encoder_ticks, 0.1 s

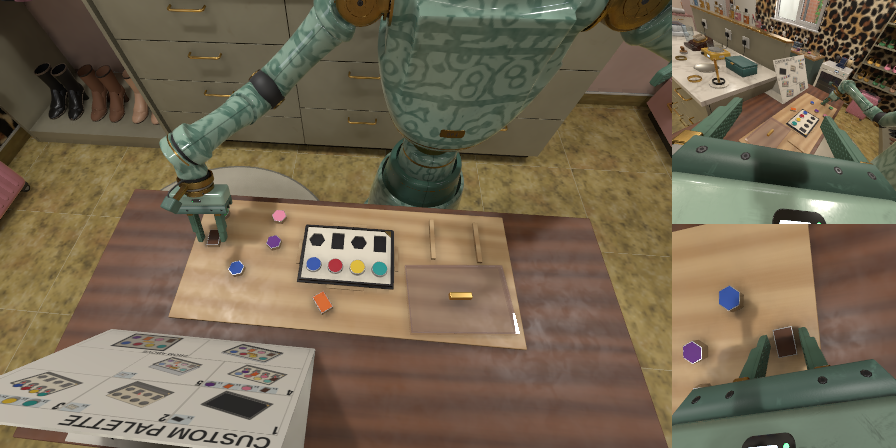R joints 8 44 23 94 82 -102 -166, 454 -548 832, 41 3 -91, 8 -100 0, 41. L joints 22 63 20 140 -94 64 -23, 402 207 1197, 54 -81 -22, -83 -55 -2, 110. Torso joints 292. Base. Camera 782 -223 1484, -50 -6 -86, -9 100 -2
2144,2543,2314,3118,2978,883,155,41,2302,2760,2277,3643,981,2778,1790,110,292,0,0,2048

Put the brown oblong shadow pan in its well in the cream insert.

2147,2545,2309,3118,2975,881,158,1,2302,2760,2277,3643,981,2778,1790,110,292,0,0,2048
